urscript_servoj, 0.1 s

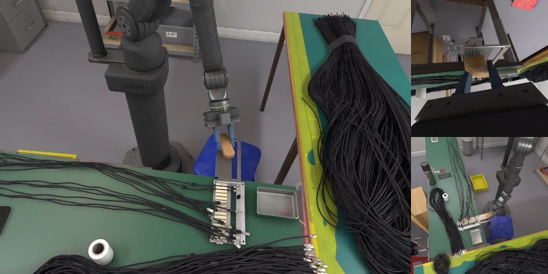R joints 33 43 120 -129 27 158, 373 -328 37, 25 -59 -77, 92 40 0, 36. Camera 338 -905 793, -4 62 -78, 99 11 4
servoj([0.5847, 0.7479, 2.0893, -2.2507, 0.4691, 2.7661])
rq_move(173)

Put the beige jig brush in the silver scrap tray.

servoj([0.6000, 0.6960, 2.1037, -2.2764, 0.4366, 2.7483])
rq_move(188)
